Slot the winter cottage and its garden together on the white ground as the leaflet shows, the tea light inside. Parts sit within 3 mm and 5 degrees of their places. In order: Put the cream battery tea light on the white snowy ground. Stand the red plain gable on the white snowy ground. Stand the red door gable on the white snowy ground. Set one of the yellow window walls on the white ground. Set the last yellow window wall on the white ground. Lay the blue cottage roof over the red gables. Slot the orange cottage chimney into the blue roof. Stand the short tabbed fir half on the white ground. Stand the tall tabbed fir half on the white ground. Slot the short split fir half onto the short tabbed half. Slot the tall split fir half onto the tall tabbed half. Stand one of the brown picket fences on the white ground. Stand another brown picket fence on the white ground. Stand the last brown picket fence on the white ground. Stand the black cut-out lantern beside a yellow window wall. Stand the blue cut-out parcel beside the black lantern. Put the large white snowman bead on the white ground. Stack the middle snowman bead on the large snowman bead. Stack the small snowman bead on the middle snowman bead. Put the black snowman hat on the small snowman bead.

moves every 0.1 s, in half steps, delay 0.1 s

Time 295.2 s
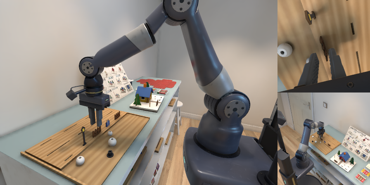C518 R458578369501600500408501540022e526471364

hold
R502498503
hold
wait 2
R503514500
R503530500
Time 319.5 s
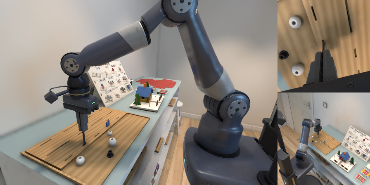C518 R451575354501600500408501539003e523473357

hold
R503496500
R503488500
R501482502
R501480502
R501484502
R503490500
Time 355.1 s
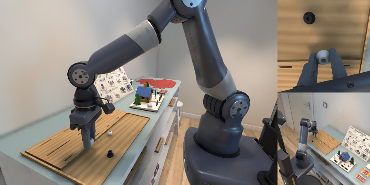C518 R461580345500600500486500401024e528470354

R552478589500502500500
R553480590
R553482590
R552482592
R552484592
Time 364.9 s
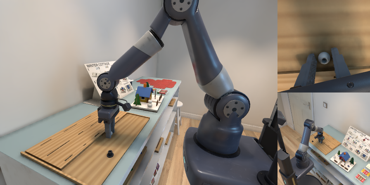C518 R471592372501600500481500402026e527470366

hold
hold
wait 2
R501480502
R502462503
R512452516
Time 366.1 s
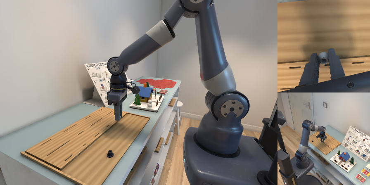C518 R480577385500600499480499402020e540464369

R563472593502502499500
R560476593502502499500
R561480594502502499500
R563482593502502499500
R563482593502502499500
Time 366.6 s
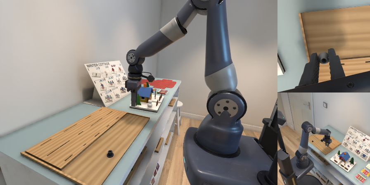C518 R495571407500600499479499402020e553460375

R561486594502502499500
R561488594502502499500
R558492587502502499500
R549496576
R542500564500502497500
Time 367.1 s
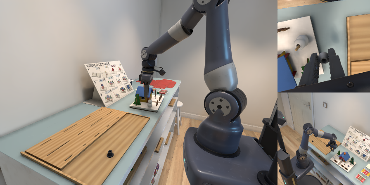C518 R513568434500600499477499403020e558460381

R531506549
R523510536
R511508517
R504502505
hold
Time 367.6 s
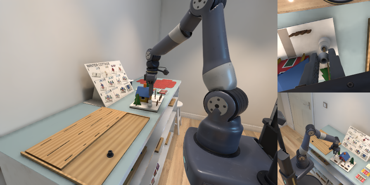C518 R520569443501600499476499403020e559461387

hold
hold
hold
R499500498
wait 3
R502504499
R500510497
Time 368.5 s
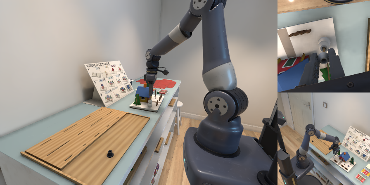C518 R519569443501600499476499403020e558461387

R502512499
R500512500
R500512500
R502514499
R502516499
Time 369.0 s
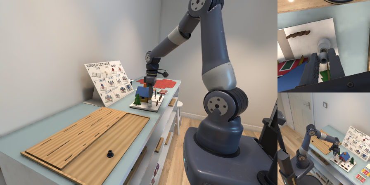C518 R519573443501600499476499403020e557462388

R502516499
R500514500
R500512500
hold
R500502500
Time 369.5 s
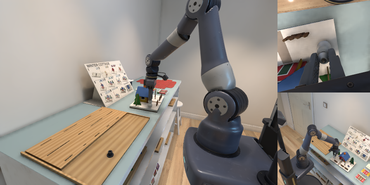C518 R519577443501600499476499403020e556463390

hold
hold
R502500499500500500511
hold
hold
hold
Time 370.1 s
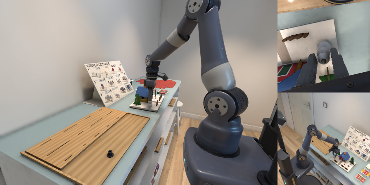C518 R519577443501600499476499403031e556463391

R500494500
R500478500
R499460496
R494452479
R484456457500500500503
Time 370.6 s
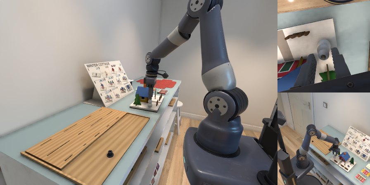C518 R519573443501600499476499403031e557462388

R473474433
R465492413501500502500
R459502402
R459506400
R459508400498500501500
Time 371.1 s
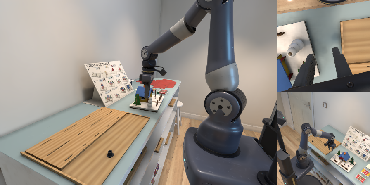C518 R512567426500600500476501403034e561458376

R459510400
R459514400
R459516400
R458516401
R459518400
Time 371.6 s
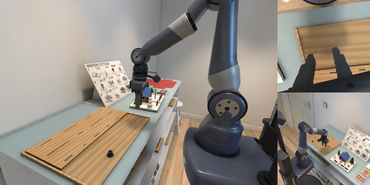C518 R501570399500600501476501403034e559458369

R461520401
R459520402
R458522401
R459522402
R462524406497500500500
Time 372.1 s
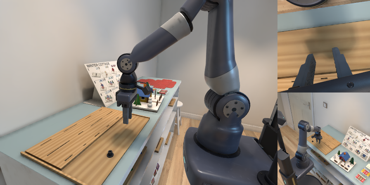C518 R489575372500600501476501403034e550460363

R464524412
R468524423
R473522437
R480522455
R487520470
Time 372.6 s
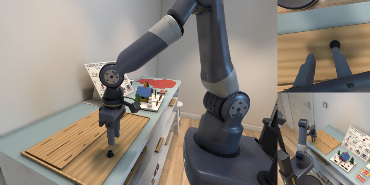C518 R478582347501600501476501403034e539464355

R495512484
R499502496
hold
hold
hold
hold
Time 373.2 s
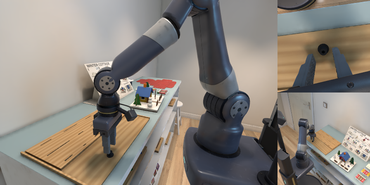C518 R476585343501600500476501403034e535466353

R502498503
hold
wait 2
R501512502
R500526503
R500528503
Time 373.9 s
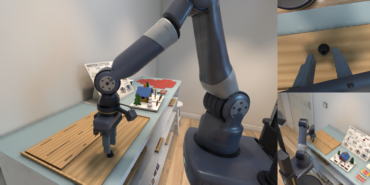C518 R476585343501600500476500403034e535466353

R501522502
R504514502
R503510500
hold
R501500502
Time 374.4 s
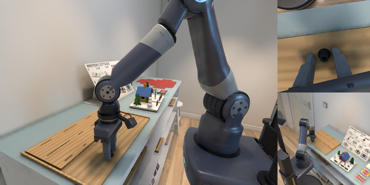C518 R477591344501600500476501403034e531468352

R501498502500500500466
hold
hold
hold
hold
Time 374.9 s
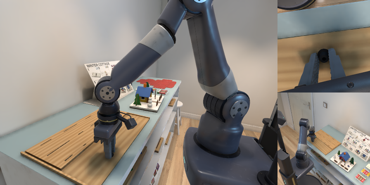C518 R476591344501600500476501403016e531469352

hold
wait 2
R501482502
R504464505
R509454518
R516454536
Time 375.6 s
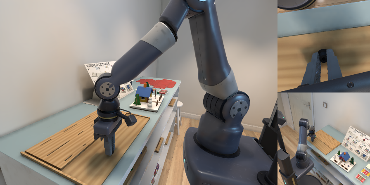C518 R477588344501600500476501403014e534467353

R524460560500498500500
R532466579
R539470592500498500500
R541472598501498502500
R542476602
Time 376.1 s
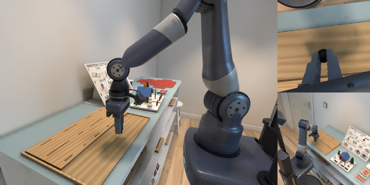C518 R484577361500600500477500403014e546461361

R542480602502498499500
R542482602502498499500
R542482602
R543484601503498500500
R542486602
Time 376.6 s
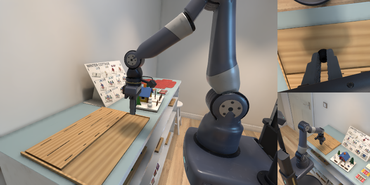C518 R495572388500600499478499402014e557458367

R542486602502498499500
R543488604502496499500
R541490605
R541490605502498499500
R542492602
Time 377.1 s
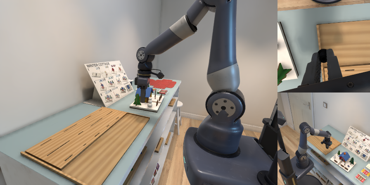C518 R507568415499600499481499402014e560458374

R540496596500498497500
R534500582
R529502569502498499500
R521506552
R514510537
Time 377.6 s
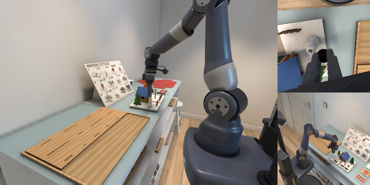C518 R517567438500600499483499402014e559460384

R508508519502500499500
hold
hold
hold
hold
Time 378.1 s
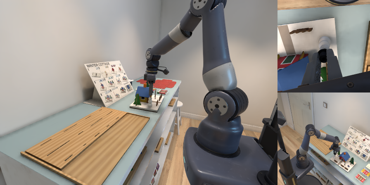C518 R519569443501600499483499401014e559461387

R500500497
hold
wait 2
R500504500
R499510498
R499512498
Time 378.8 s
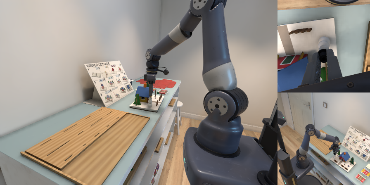C518 R519570443501600499483499402014e559461387

R500512500
R502510499
R502506499
R500502500
hold
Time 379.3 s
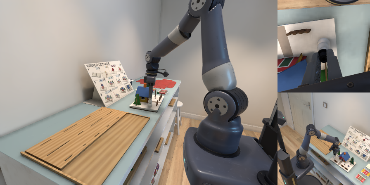C518 R519572443501600499483499401014e558462388

hold
hold
R502500499500500500510
hold
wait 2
R500490500
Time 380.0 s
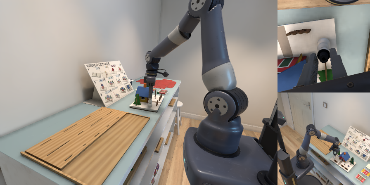C518 R519572443501600499483499401024e557462388

R500476500
R502462503
R507450505
R514442515500500500540
R521436527500500500540
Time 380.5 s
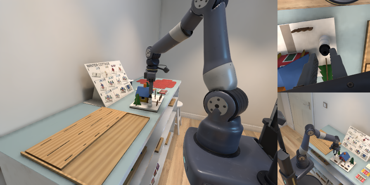C518 R519566443501600499483499401024e560460385

R528432539500500500540
R535432548500500500540
R539436553500500500540
R538442552500500500540
R533452545499500498540
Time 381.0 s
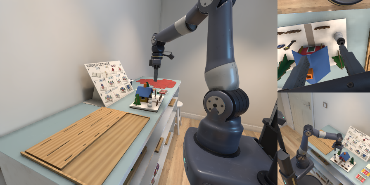C518 R528547455500600499483499402062e565459384

R529462541500500497539
R521476527502500499500
R510488510
R501496502
hold
